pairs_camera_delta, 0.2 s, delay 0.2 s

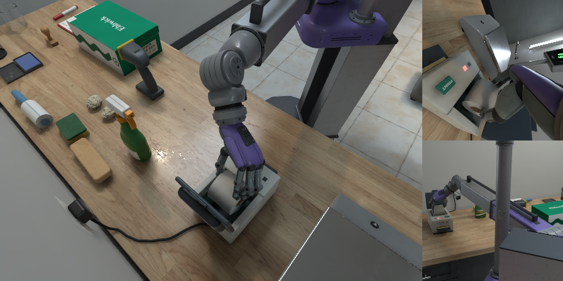R 48 88 543, -31 80 52, 73 55 -40, 59, tips 15 11 123, 21 84 123, 4 85 123, -13 76 120, -28 78 107. Camera 643, -3 -57 -82

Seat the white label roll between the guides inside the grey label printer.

position x=-1 y=-2 z=-1 grip=-15 thumb thumb_x=+1 thumb_y=+23 thumb_z=-5 index index_x=+0 index_y=-15 index_z=+0 middle middle_x=+0 middle_y=-10 middle_z=-1 ring ring_x=+0 ring_y=+0 ring_z=+0 little little_x=+0 little_y=+0 little_z=+0
